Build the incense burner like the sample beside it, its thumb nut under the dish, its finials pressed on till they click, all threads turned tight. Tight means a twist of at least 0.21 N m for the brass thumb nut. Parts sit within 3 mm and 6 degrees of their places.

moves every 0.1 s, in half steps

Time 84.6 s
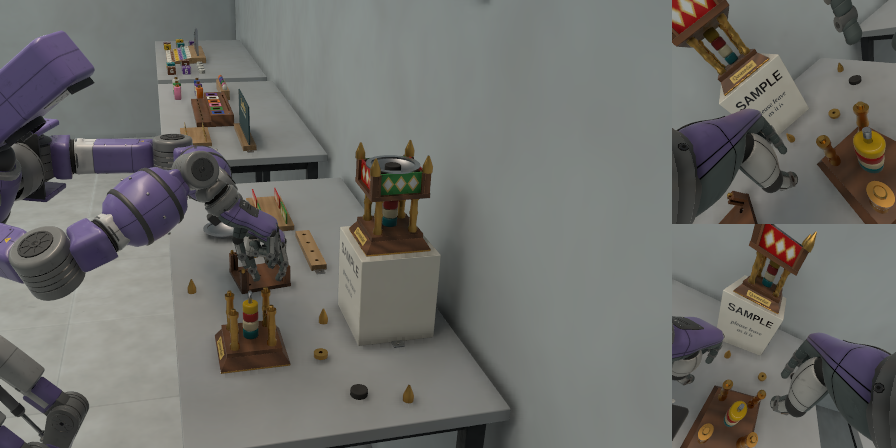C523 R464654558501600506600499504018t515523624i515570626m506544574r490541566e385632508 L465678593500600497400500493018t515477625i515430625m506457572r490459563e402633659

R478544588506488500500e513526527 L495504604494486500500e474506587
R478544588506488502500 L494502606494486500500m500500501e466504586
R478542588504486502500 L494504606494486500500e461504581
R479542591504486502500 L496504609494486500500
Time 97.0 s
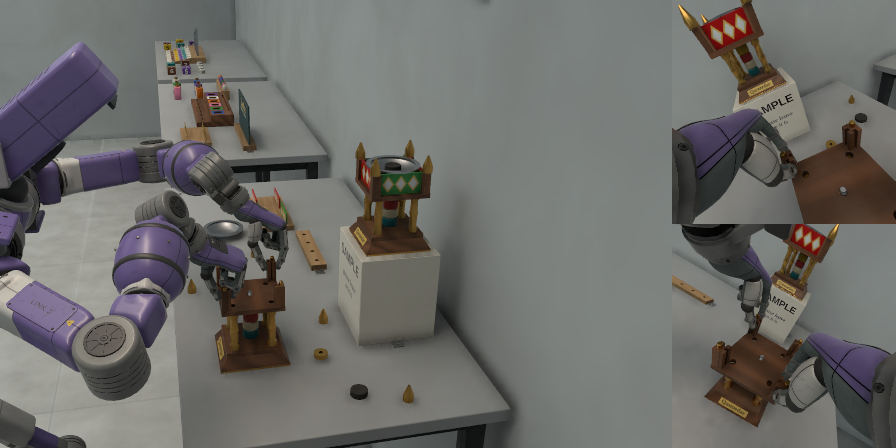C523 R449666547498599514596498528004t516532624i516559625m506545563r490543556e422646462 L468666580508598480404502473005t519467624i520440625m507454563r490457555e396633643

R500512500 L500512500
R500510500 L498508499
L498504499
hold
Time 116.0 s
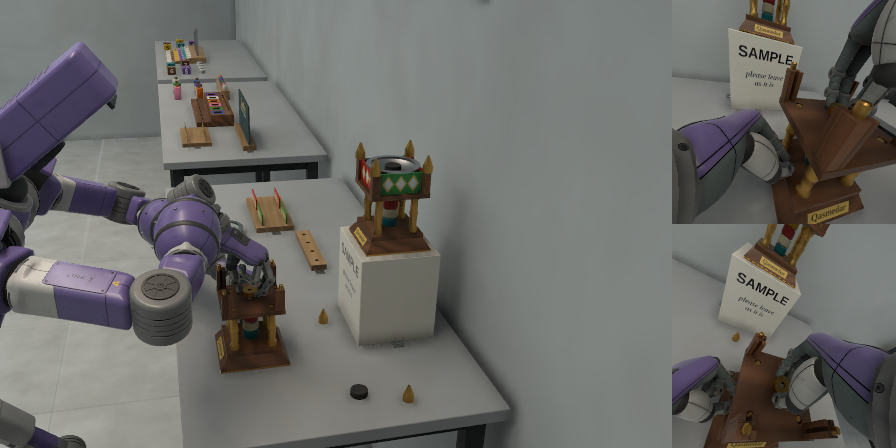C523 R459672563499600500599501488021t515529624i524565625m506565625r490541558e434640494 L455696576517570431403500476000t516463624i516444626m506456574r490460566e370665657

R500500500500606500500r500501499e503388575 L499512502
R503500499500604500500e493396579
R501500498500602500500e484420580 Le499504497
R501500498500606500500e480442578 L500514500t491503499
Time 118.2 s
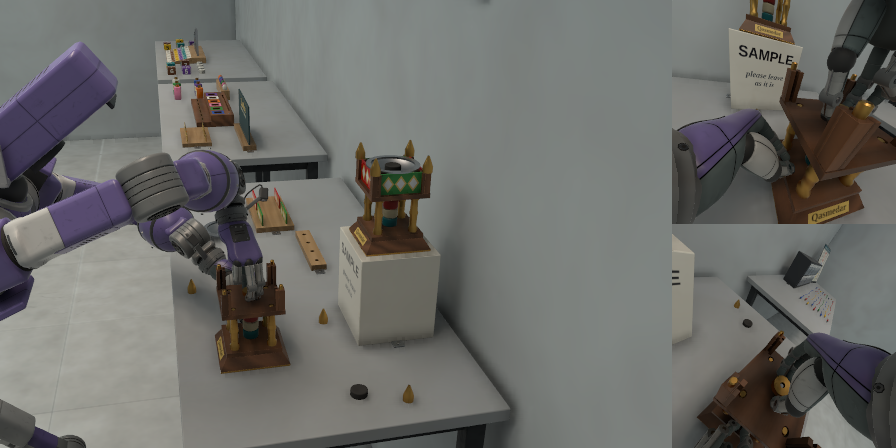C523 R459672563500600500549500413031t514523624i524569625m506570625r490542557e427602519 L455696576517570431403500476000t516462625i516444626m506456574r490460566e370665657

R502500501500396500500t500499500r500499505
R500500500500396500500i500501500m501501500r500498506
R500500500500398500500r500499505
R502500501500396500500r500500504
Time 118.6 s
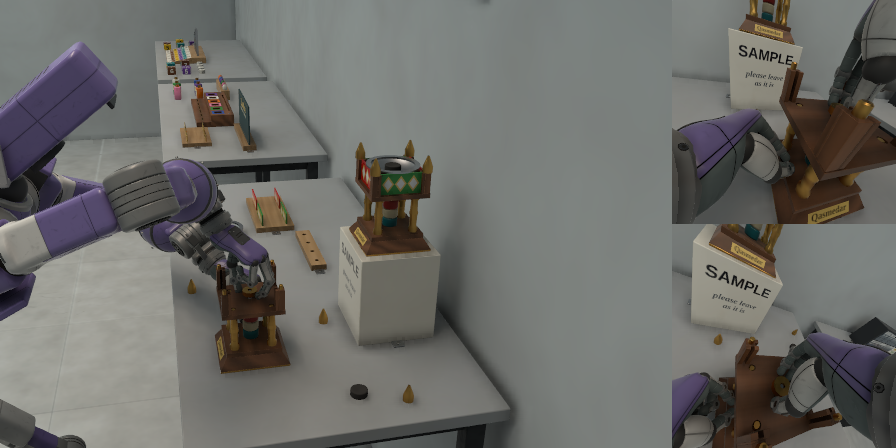C523 R459672563500600500596500474033t514522624i524571625m507571625r490540564e427599501 L455696576517570431403500476000t516463624i516444626m506456574r490460566e370665657

R500502500500396500500e495510404
R500502500501396503500
R501502498501398503500e489524413 Lt492500500i500500499
R503502499502404501500
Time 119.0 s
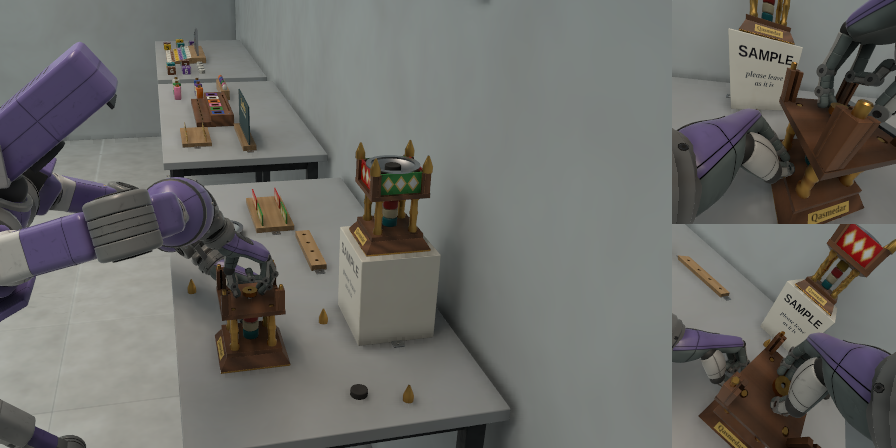C523 R458672563500600499587500550033t514522624i524571625m507571625r490541566e425602481 L455696576517570431403500476000t516462624i516445625m506456574r490460566e370665657

R504502500502412501500
R504502500500420500500 Li500499501
R504502500500424500500
R504500502502424501500e511560483
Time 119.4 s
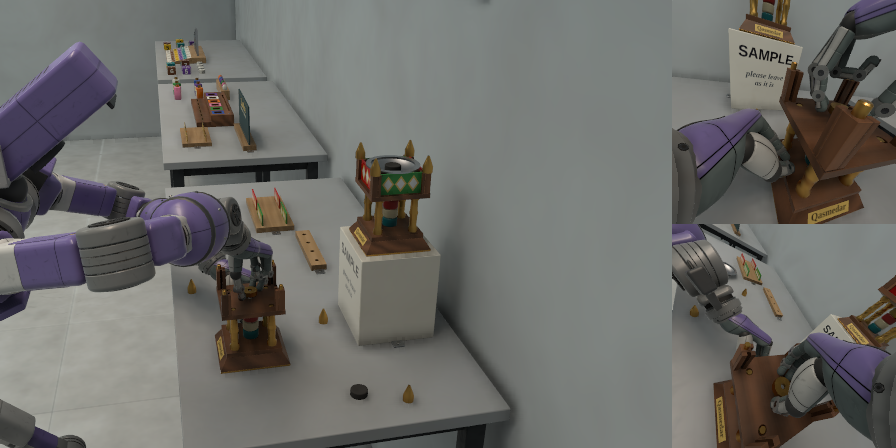C523 R459672563501600500544500590033t514522624i524571625m507571625r490541566e424609472 L455696576517570431403500476000t516462624i516444626m506456574r490460566e370665657

R504502502499420502500e522590499
R503504499499412502500
R501502498502426501500
R500500500503462499500
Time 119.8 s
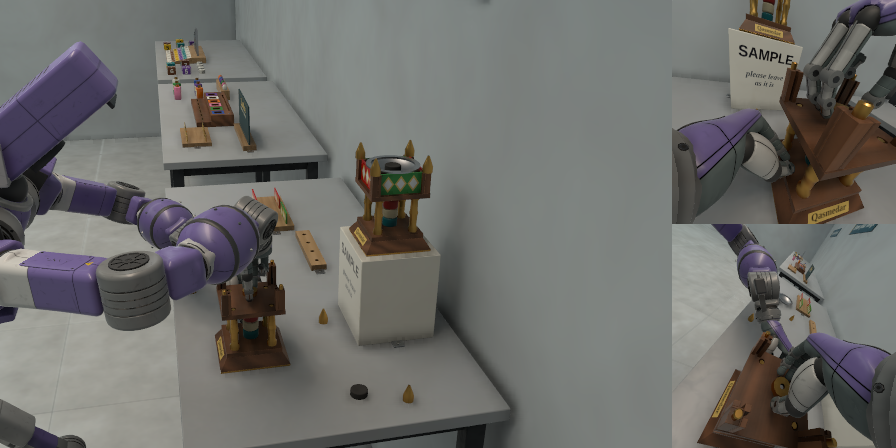C523 R459672563500600501490499600033t514522624i524571625m507571625r490541566e429624474 L455696576517570431403500476000t516462625i516444626m506456574r490460566e369665657

hold
hold
hold
Rt501505500i500496500m500496500
R503502499
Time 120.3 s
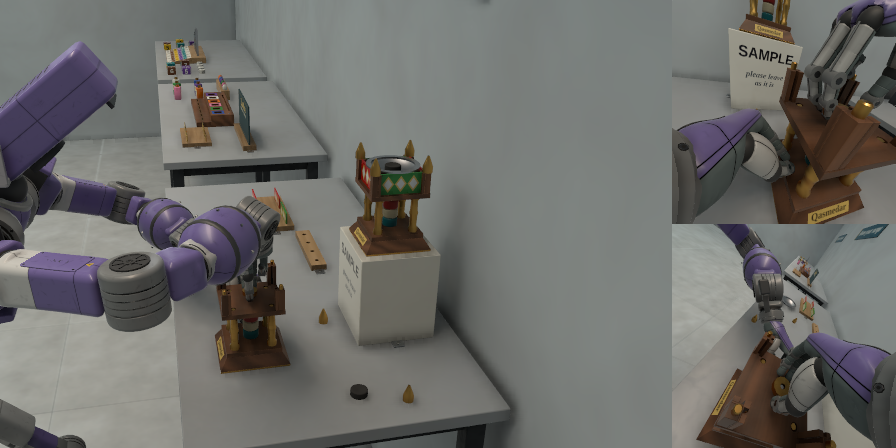C523 R458672563500600501489499599029t515525624i524568625m507569625r490541566e429625475 L455696576517570431403500476000t516462624i516444626m506456574r490460566e369665657

R503502499498500499500t500505500i500495500m500496500
R503500499498506499500t500499500i500495500m500496500
R502500501500536500500i500501500m500496500 Lt492502500
R501502498500570500500t500502499i500499499m500501500
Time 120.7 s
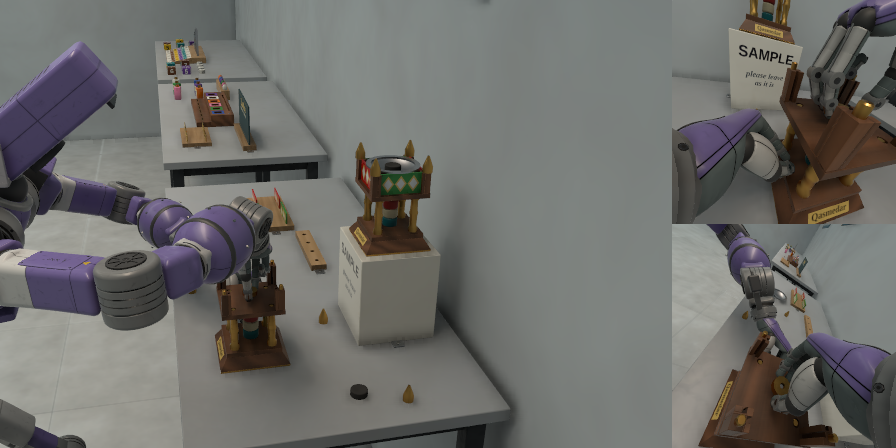C523 R459672563500600500501500600026t515524625i524566626m507566625r490541566e428624473 L455696576517570431403500476000t517462625i516444626m506456574r490460566e369665657

R501502498500582500500t501510498i499496499m499498499r500500499e481448477
R500500500500582500500t501516496i499493498m499494497r500500497
R500500500500580500500t502517496i499491498m499491497e497474507
R502500501500588500500m500492497r500500497e507498518
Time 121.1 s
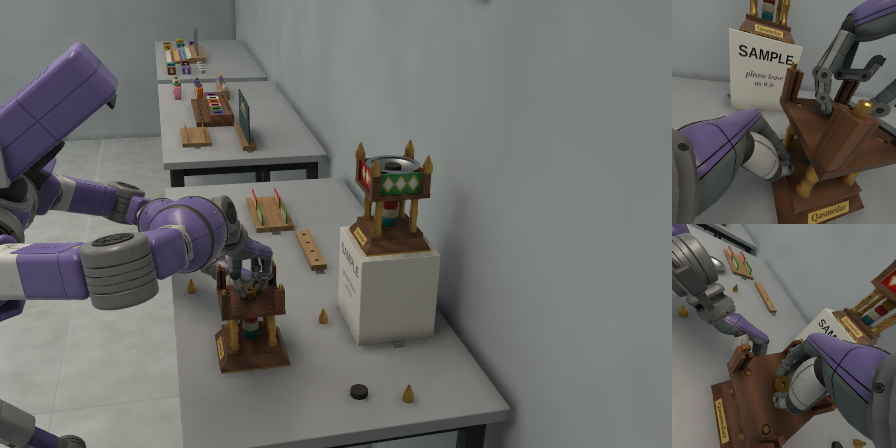C523 R458672563500600499564501577021t514529624i524565625m506566625r490541563e426615471 L455696576517570431403500476000t517462625i516444626m506456574r490460566e370665657

R502500501502598501500r500500497
R504500502502604501500
R504500502500606500500r500500497 Lt491502499
R503500499500604500500i498491497e517480589
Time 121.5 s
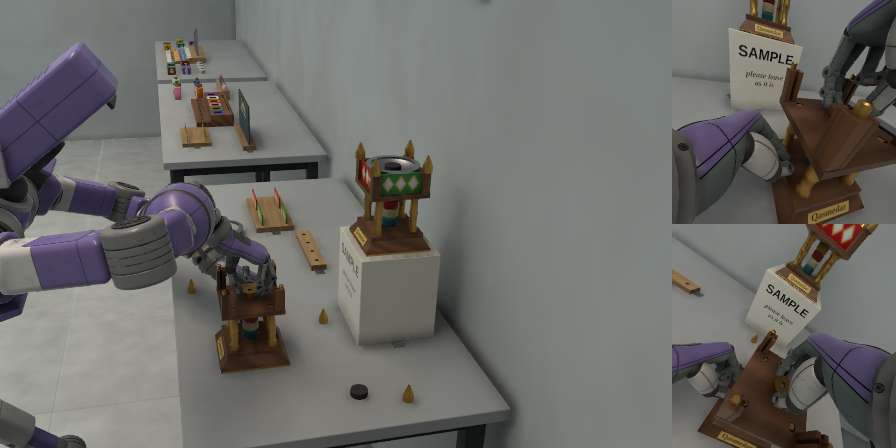C523 R458672563499600500599500510021t515529624i525565625m506566625r490541559e429613483 L455696576517570431403500476000t516462624i516444626m506456574r490460566e370665657

R503500499500604500500r500501497e510474600
R503500499498608499500
R503500499498606499500e499484600
R501500498498604499500i498492498m500494498r500501499e490476596
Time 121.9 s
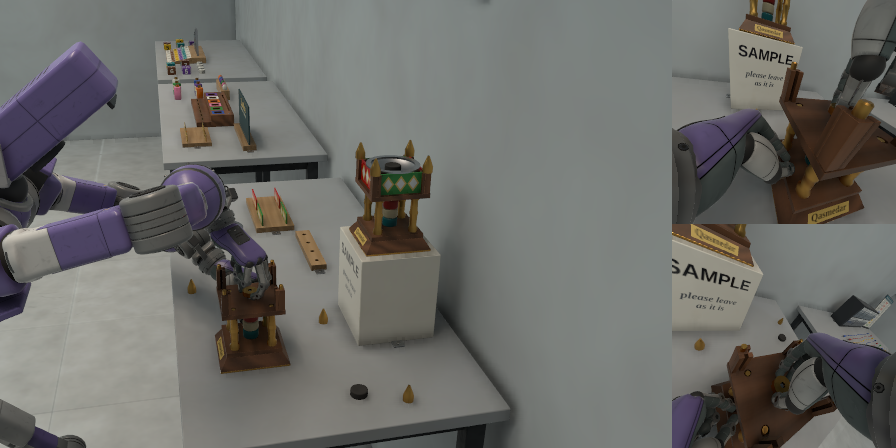C523 R459672563500600500576500435021t515528624i524565625m506565625r490542557e431609504 L455696576517570431403500476000t516463624i516444626m506456574r490460566e370665657

R501500498498604499500e489488584 Lt491501500
R501500498499602502500e487496577
R501500498500602500500e485498572
R501500498498604499500e484504565 Lt491500500
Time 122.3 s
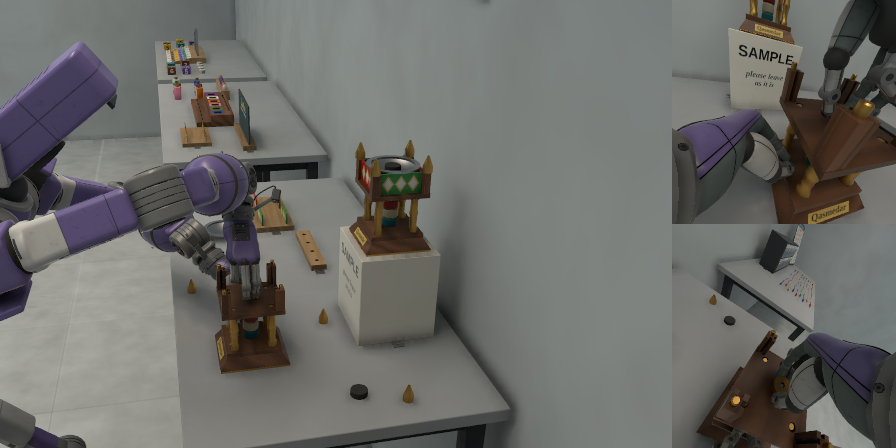C523 R459672563500600500508500400021t516528624i524565625m506565625r490543556e428607521 L455696576517570431403500476000t516462624i516444626m506456574r490460566e370665657

R501500498500600500500e490514550
R501500498500564500500
R501500498500524500500
hold
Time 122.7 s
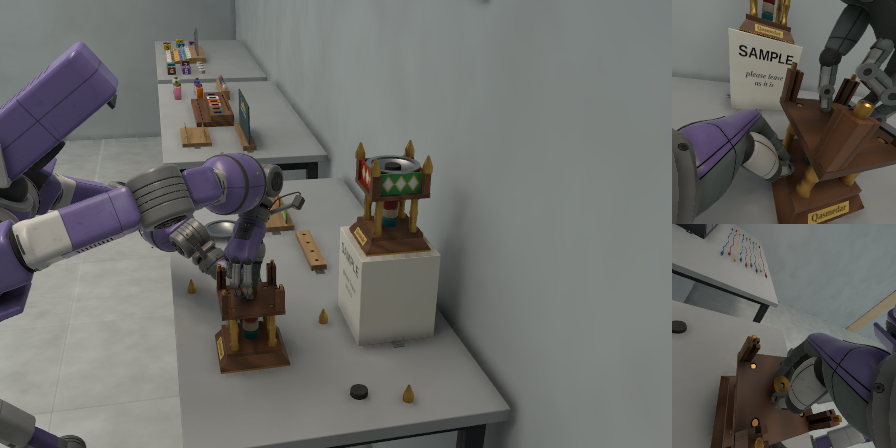C523 R459672563501600500469500405021t515528624i524565625m506565625r490543556e427610528 L455696576517570431403500476000t516462625i516444626m506456574r490460566e370665657

Lt491501499
R500500500500500500500
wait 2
Rt500516495m500495498r500501499
Rt500515496
R501500498t500507498i499496499m500498499
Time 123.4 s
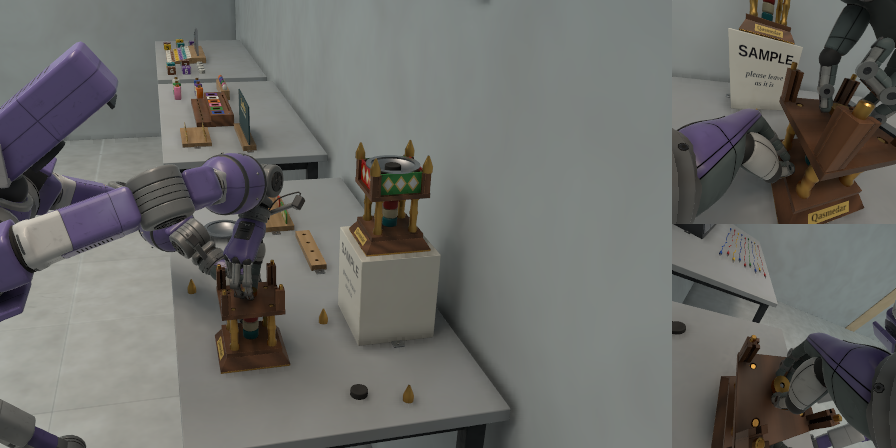C523 R459672563501600499468500405022t515528624i524565625m506566625r490543555e427610528 L455696576517570431403500476000t516462624i516444626m506456574r490460566e370665657

Rt501500500i500501500m500501500r500499501
R501500498501498503500t500499500
R500502500501496503500t500499500i500502500m500502500
R502502501502466501500t500499500i500502500m500502500
R502502501500426500500t500497500i500504500m500504500
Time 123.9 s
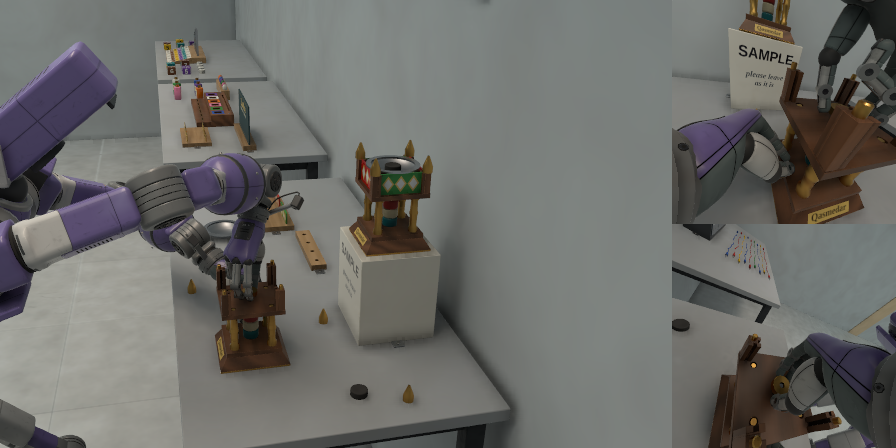C523 R459672563500600500478500402027t515526625i524567625m506568625r490542556e427609527 L455696576517570431403500476000t516462624i516444626m506456574r490460566e370665657

R502502501500402500500m500502500e497458462
R502502501500396500500
R503500499500396500500m500501500r500499504
R500500500502396501500r500499505e507482422 Li500501500
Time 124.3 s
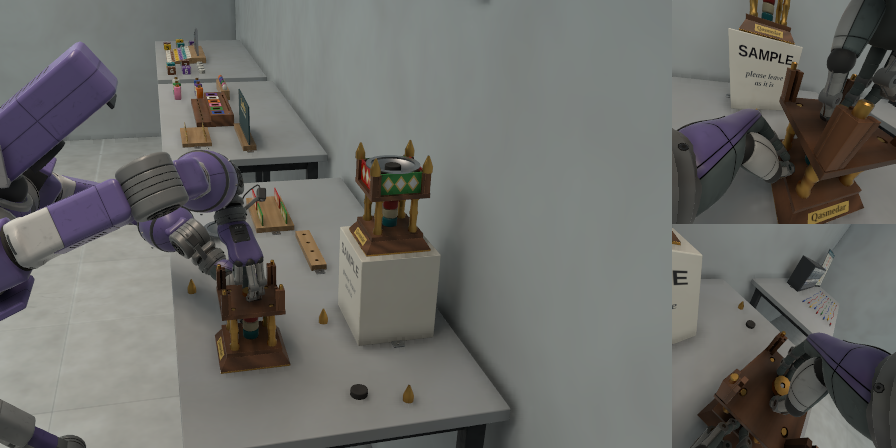C523 R459672563500600499552499415032t515523625i524570625m506570625r490542557e426601517 L455696576517570431403500476000t516462624i516444626m506456574r490460566e370665657

R500500500502396501500r500499505
R500500500500396500500r500499505 Lt491500499
R500500500500396500500r500499504 Li499500499
R502502501500398500500e495504404
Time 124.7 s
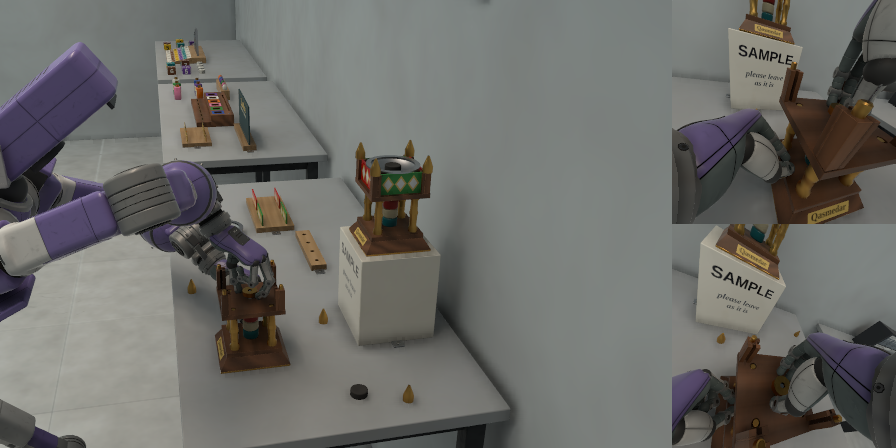C523 R459672563500600500597500478032t515523625i524570625m506571625r490540564e427600497 L455696576517570431403500476000t516462624i516445626m506456574r490460566e370665657

R502502501502396501500i499500500r500500502 Lt491500500
R500502500501396503500r500500501e489524407
R503502499499404502500 Li500500501
R504500500500410500500e490524442
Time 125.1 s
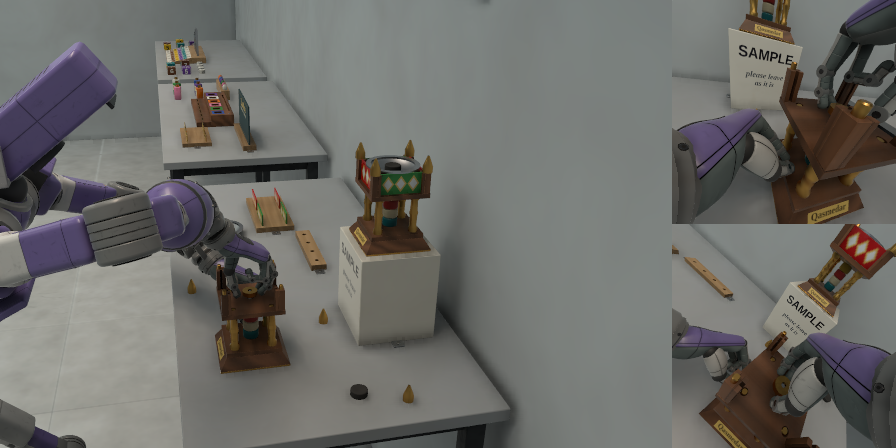C523 R458672563500600499586500552033t515523625i523571625m506571625r490540566e425604478 L455696576517570431403500476000t516462625i516444625m506456574r490460566e369665657

R504502500502416501500
R503502499502422501500 Lt491501499
R504502500502426501500
R504502500499422502500e516574492
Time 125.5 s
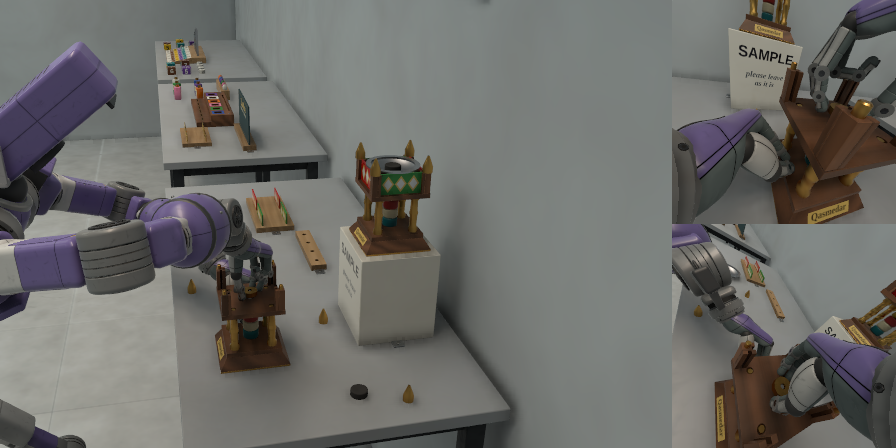C523 R459672563500600500541500591033t515523625i523571625m506571625r490540566e425611471 L455696576517570431403500476000t516462624i516444626m506456574r490460566e370665657

R502502501499416502500e524596510 Le499506497
R501502498500418500500
R502502501501450498500 Li500499499
R501500503500482500500
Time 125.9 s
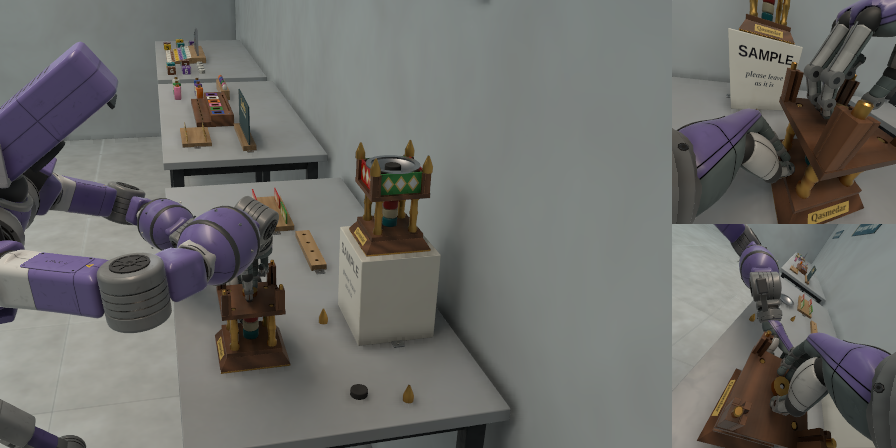C523 R459672563500600500490500599033t515523625i523571625m506571625r490540566e429626475 L455696576517570431403500476000t516462624i516445626m506456574r490460566e369665657

Li500499500
R502502501500500500500
hold
Rt500504500i500497500m500497500
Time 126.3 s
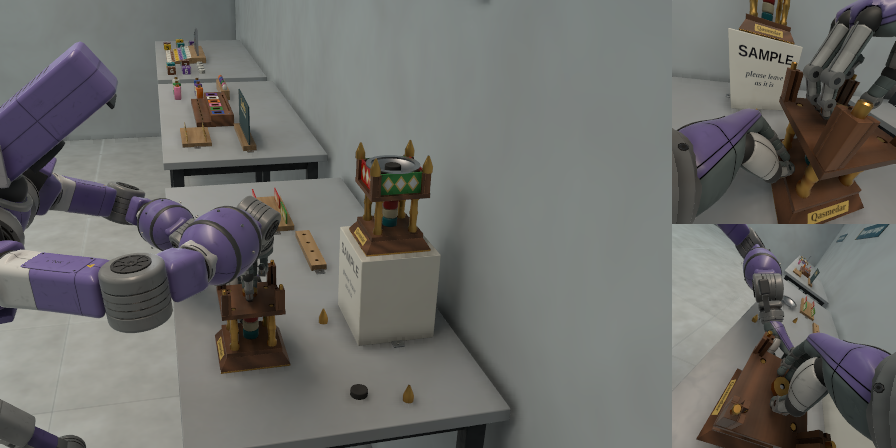C523 R459672563500600500488500599033t515523625i523571625m506571625r490540566e429626475 L455696576517570431403500476000t516462624i516444626m506456574r490460566e369665657

R501502498t500506500i500495500m500496500
Ri500495500m500496500
R503500499t500500499i500495500m500496500
R503500499500508500500i500499500m500496501
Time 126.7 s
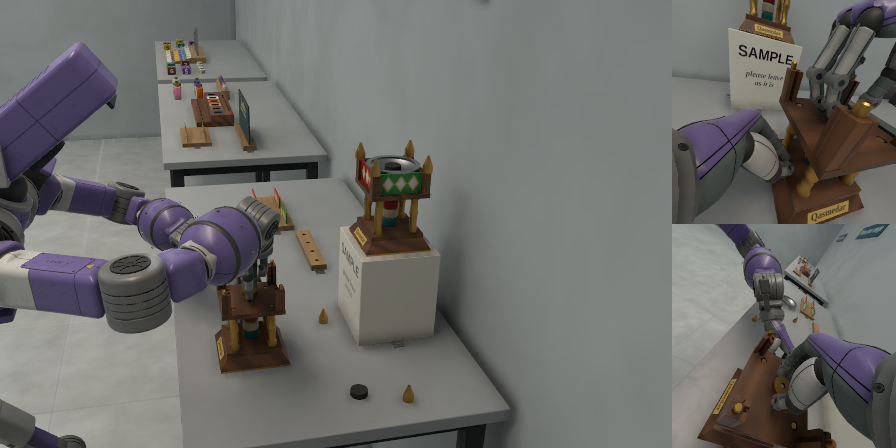C523 R459672563500600500489500599025t515526625i524566626m506567625r490540566e429626475 L455696576517570431403500476000t516462624i516444626m506456574r490460566e369665657

R502502501498540499500t500503499i500498499m500500499
R503502499498572499500t501511498i500495498m500497498r500500499e482458471 Lt490501500
R501500498500584500500t501517496i499493498m500494497r500500497
R500498500502584501500t502518495i499491498m500491497
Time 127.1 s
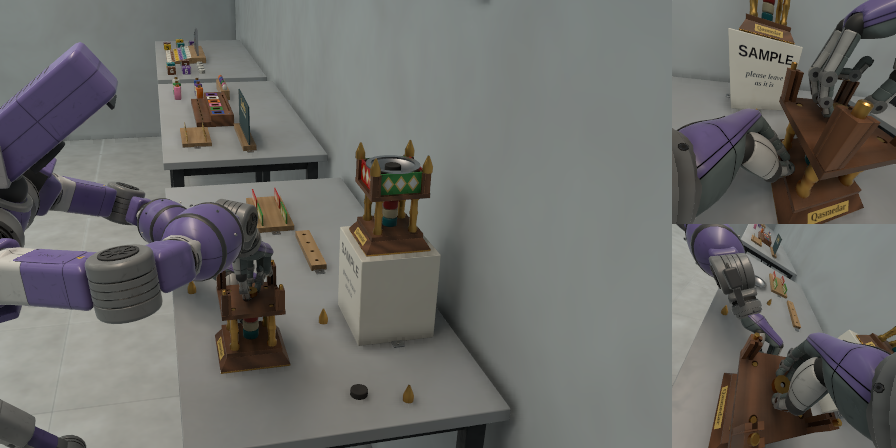C523 R459672563500600499532501595023t515528624i524565625m506567625r490540565e426619470 L455696576517570431403500476000t516462624i516444626m506456574r490460566e370666657

R502500501502584501500t502516496r500500497e498478506
R502500501500590500500r500500497e509498521
R502500501500596500500
R502500501500602500500r500500497
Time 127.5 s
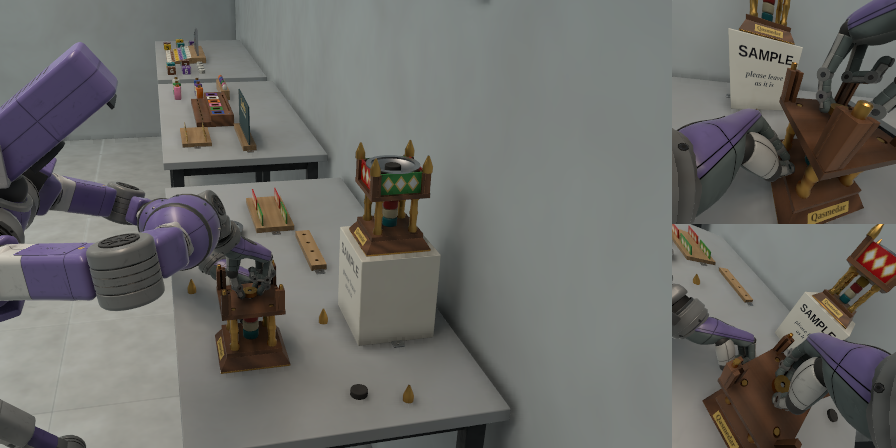C523 R459672563500600500584501554022t514529624i525565625m507567625r490540561e427616475 L455696576517570431403500476000t516462625i516444626m506456574r490460566e370665657

R502500501500604500500
R504500502500604500500m499491497r500501497e517478594 Lt491502499
R502500501500604500500e510472595
R503500499498606499500
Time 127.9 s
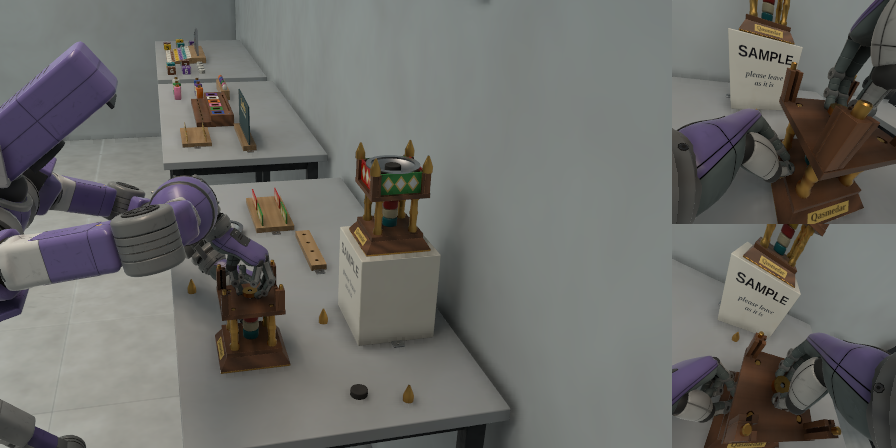C523 R459672563499600501597501478022t514528624i525564625m506566625r490541558e431611493 L455696576517570431403500476000t516462624i516444626m506456574r490460566e370665657

R503500499498604499500t503517495m500492497r500501499e497478601
R503500499498604499500e489474593
R501500498498604499500e489490584
R501500498500604500500r500501499e485490578
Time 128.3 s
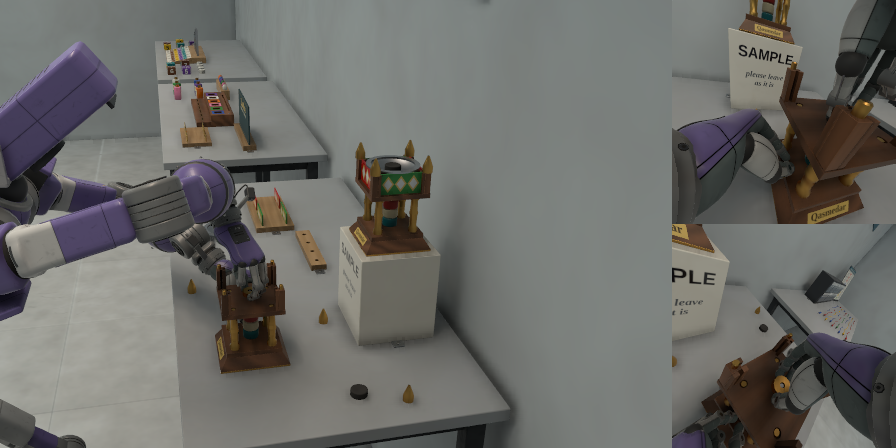C523 R459672563500600500552500415022t515528624i525564625m506565625r490542557e430608513 L455696576517570431403500476000t516462624i516444626m506456574r490460566e370665657

R503500499500604500500e481492570 Lt496498500i500504499
R503500499500604500500e487508562 Lt499492498i501509497m500500497r500500497
R503500499500596500500e491518546 Lt499487495i502514495
R503500499500558500500 Lt498490496i501508497m500500497r500500497
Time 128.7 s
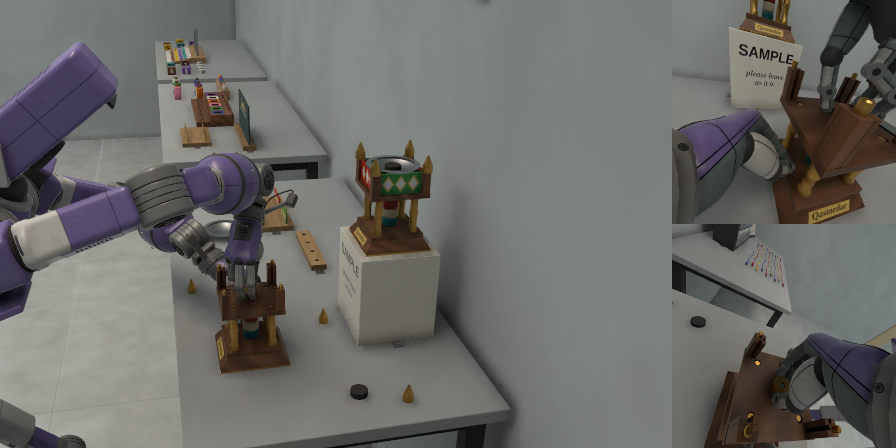C523 R459672563500600500478500403022t515528624i525564625m506565625r490543556e427609527 L455697576517570431403500476000t518460624i517449624m506456572r490460564e369665657

R500498500500520500500 Lt498494498i501504499m500500497r500500497
L500510500t497495498i500502499m500500497r500500497
L500512500t497496499i500501500m500500497r500500497
Rt503513496i498494498m500495498 Lt497498499i500499500m500500497r500499498
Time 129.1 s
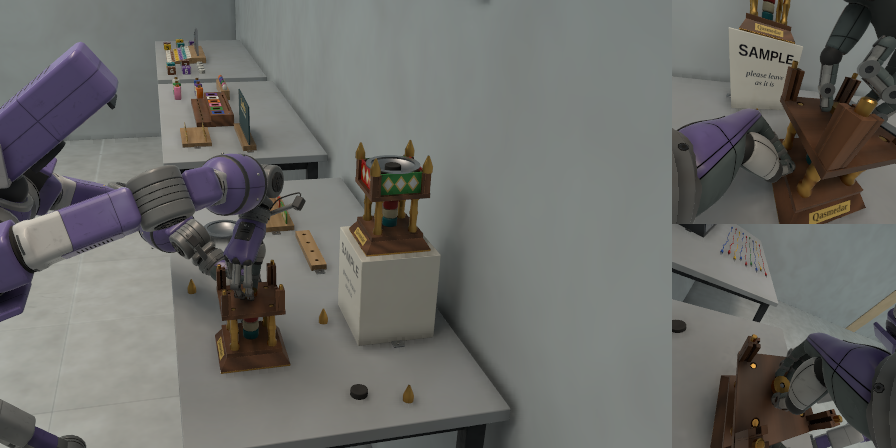C523 R459672563500600500469500405022t515528624i525564625m506565625r490543556e427610528 L455697576517570431403500476000t518460624i517450624m506456568r490460560e369666657

Rt501505499i499498499m500498499
Rt500499500i500501500m500501500 Lt497499500i500498501m500499500r500499501
R502500501m500501500 L500514500t497496499i500501500m500500501
R502502501500492500500t500499500i500502500m500502500 Lt497492497i500505498m501500500r500499500
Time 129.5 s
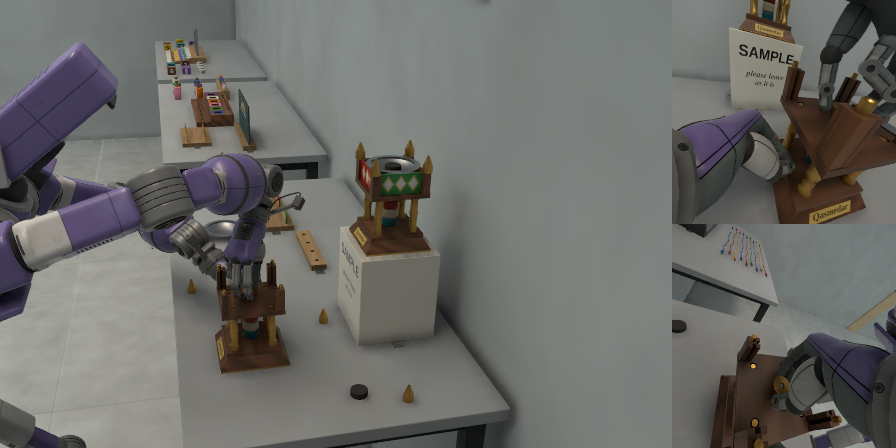C523 R459672563500600500469500405025t515526625i524566626m506567625r490543556e427610528 L455697577518570431403501476000t519460624i517449624m506456567r490458560e369666657

R502502501500456500500t500498500i500502500m500502500 Lm500500498r500499498
R502500501500416500500t500496500i500504500m500504500e496460474 Lt497495498i500502499m500500497
R500500500500398500500m500502500 L497514501t497495499r500500498
R500500500500398500500t500498500i500503500r500498504e496456448 Lt498493498i501503499m500500499
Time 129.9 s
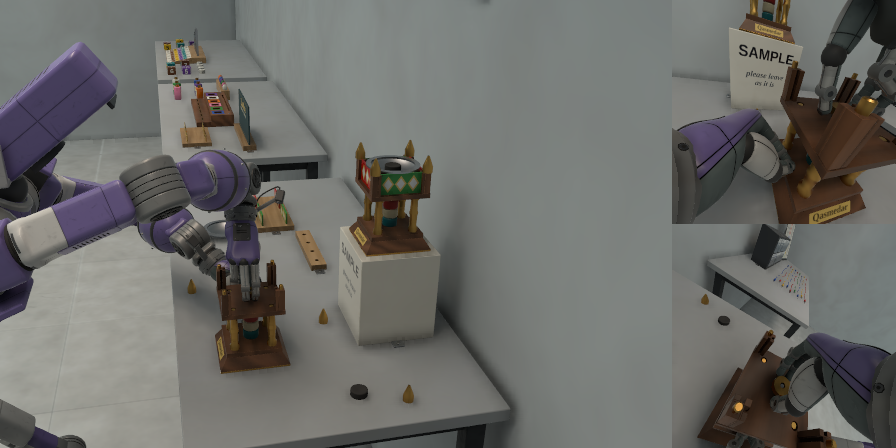C523 R459672563500600500521500402032t515523624i525570626m507570625r490543556e426604522 L455697576518570431403501476000t518460623i517449624m507456565r490457558e369666657

R500502500500396500500r500497506e503472436 Lt498492497i501505498m500499499r500500499
R500502500500398500500r500498507 Lt497493498m500499498r500499499
R502502501500394500500t500501500i499500500r500499506 Lt497495498i500504499
R502500501500396500500m500501500r500500504 Li500503499
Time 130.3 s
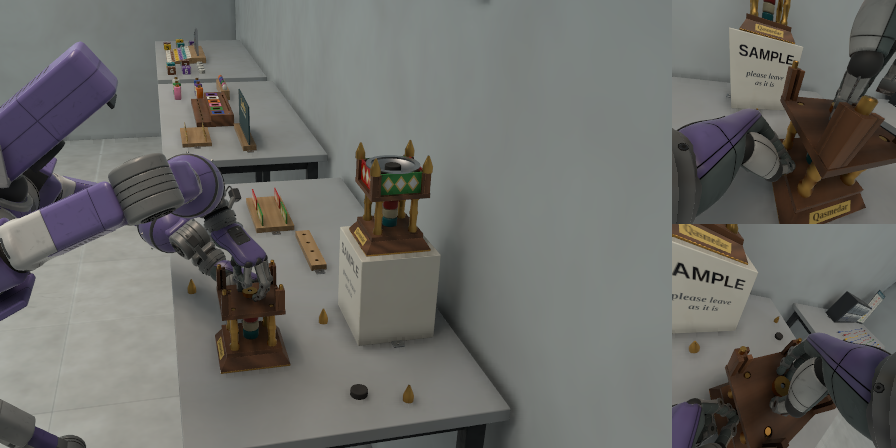C523 R459672563500600500585500447033t515522624i524571626m507570625r490540564e427599506 L455697577518570431403501476000t519460624i517449624m507455563r490457557e369666657

R500500500499398502500
R500500500501396503500e495510398 Lt497497499i500501500m500500501r500501500
R501502498502394501500 Lm500501502r500501501
R501502498500398500500e490526411 Lt497496499i500502499
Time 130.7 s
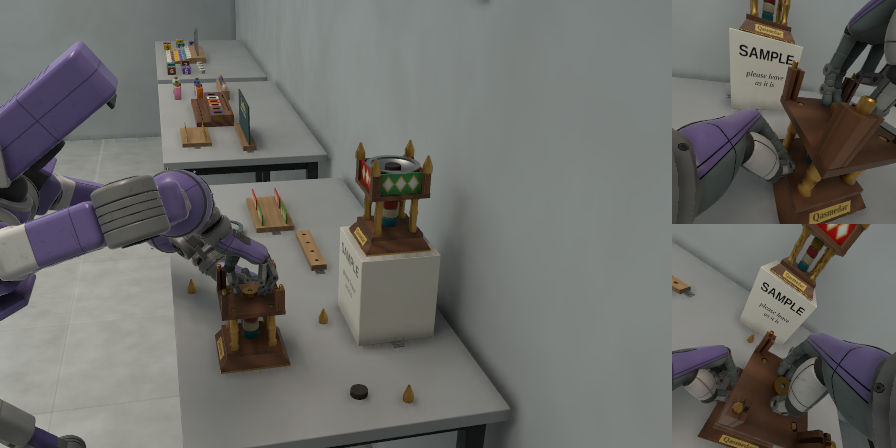C523 R459672563500600500597500522033t515523624i524571625m507571625r490540566e426601486 L455697577518570431403501476000t519460624i517449624m507455564r490457557e369666657

R503502499500404500500 Lt497497499i500501499
R504502500502412501500 Lt497498499i500499500m500500502r500501501
R504502500501418503500e496526464 Lt497497499i500501500r500501502
R504502500501424503500 Lt497494498i500504499m500500501r500500501
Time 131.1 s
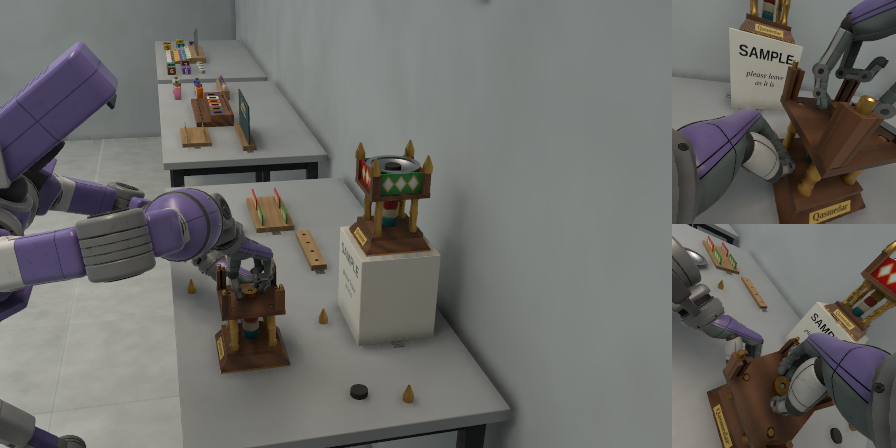C523 R458672563500600500561500579033t515523624i524571625m507571625r490540566e424607473 L455697577518570431403501476000t519460623i517449624m507456566r490458558e369666657

R504500502500424500500e513564484 Lt498490497i501508497m500500499r500499499
R502502501500422500500e523594497 Lt498491497i501506497m500500498
R503504499500414500500 Lt498493498i501505498m500499497r500499498
R501502498502426501500 Lt497495498i500503499
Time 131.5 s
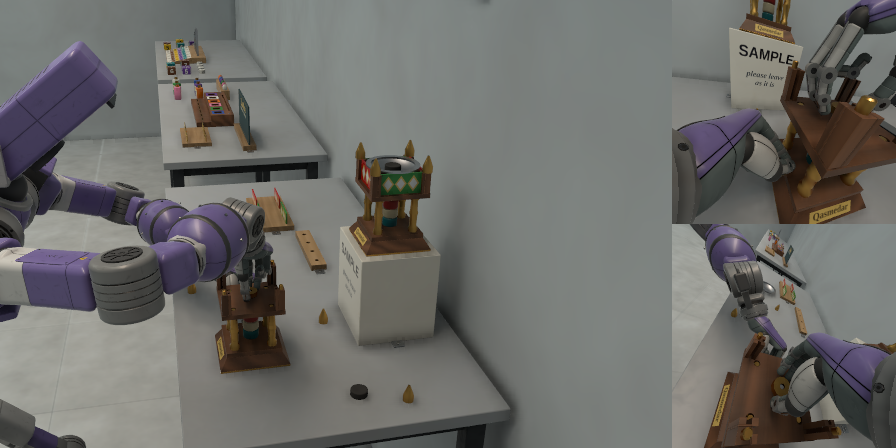C523 R459672563500600500505500600033t515523624i524571625m507571625r490540566e428623473 L455697577518570431403501476000t519459624i517449624m507455564r490457557e369666657

R500500500502462501500 Li500503499m500500499
R502502501500488500500 Lt497496498i500502499
Lt497496499m500500501
R502500501 Lt497494498i500504499
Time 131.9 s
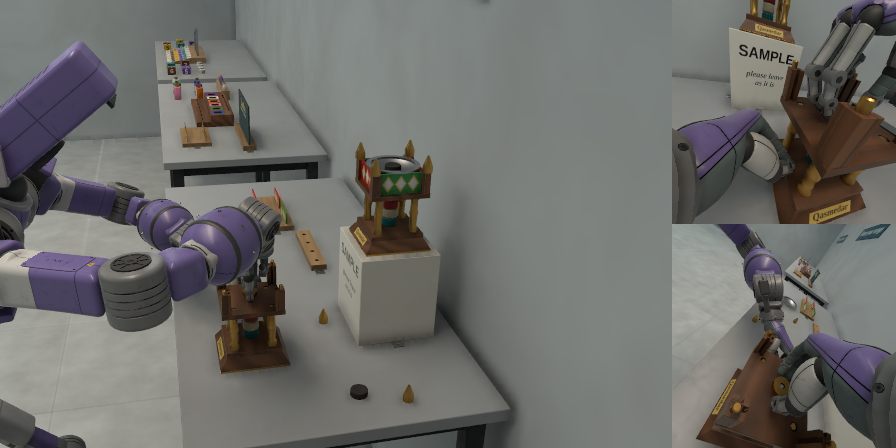C523 R459672563500600501488499599033t515523624i524571625m507571625r490540566e429625475 L455697577518570431403501476000t519460623i517449624m507455564r490457556e369666657

Rt500505500i500495500m500495500 Lt498490496i501508497
R501500498498502499500 Lt498489496i501509496m500500499
R501502498t500505500i500494500m500495500 Lt498491497i501507497
Rt500499500i500494500m500495500 Li501506498
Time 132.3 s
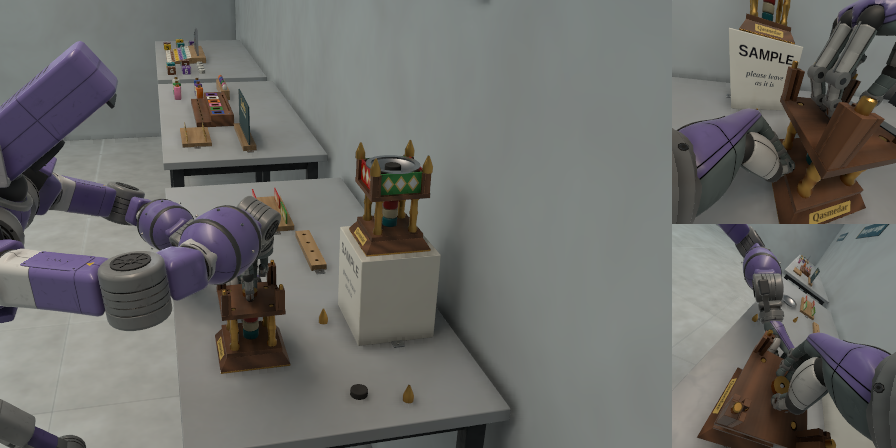C523 R459672563500600500489500599025t515526625i524566626m507567626r490540566e429625475 L455697576518570431403501476000t518459623i517449624m507455563r490457556e369666657

R502502501500516500500t500503499i500498499m500499499 Lt498492497r500500499
R502502501500550500500t501510497i499496498m500497498r500500499 Lt498493498i501505498
R501502498500578500500t502517496i499495498m499495498r500500497e482458471 Lt497495498i500504498
R501500498500584500500t502514497 Lt497496499i500502499
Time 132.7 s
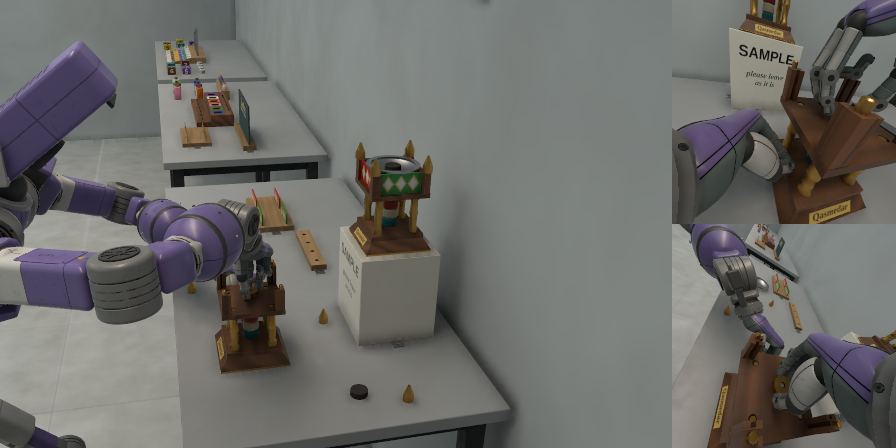C523 R459672563500600499530501596022t515529624i524566625m506566625r490540564e427620471 L455697576518570431403501476000t518459623i517449624m507455563r490457556e369665657

R500500500500582500500t502514496i499493498m500494498r500500497 Lr500500501
R501500503500584500500t502515495i498490497m500493497r500500497e501484509 Lt498494498i501505499
R502500501500590500500
R502500501502596501500r500501497 Lt497495498i500504499
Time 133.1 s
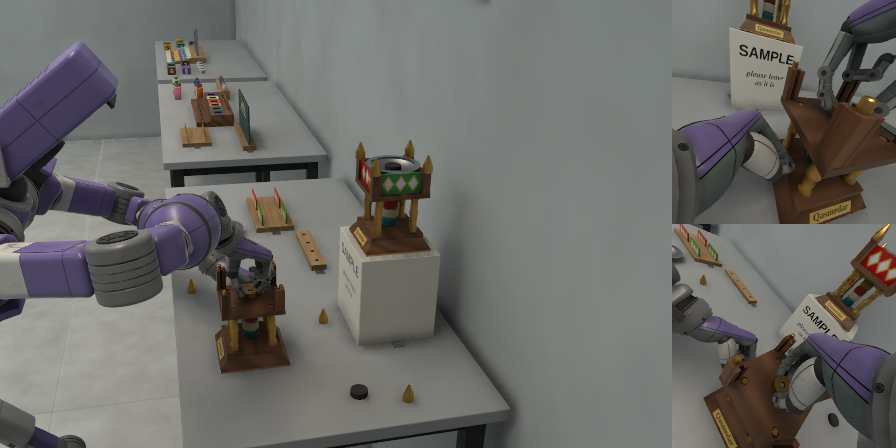C523 R459672563500600500582501558021t515529624i524566625m506565625r490540560e427615473 L455697577518570431403501476000t519460624i517449624m507455563r490457556e369666657

R502500501500600500500t502515496 Lt497496499i500501499
R502500501500604500500 Lt497498500i499500500m500500501
R502500501500606500500r500501498e517484594 Li500499500m500501503r500501502
R502500501500608500500e509476602 Lt497500500m500501504r500501503
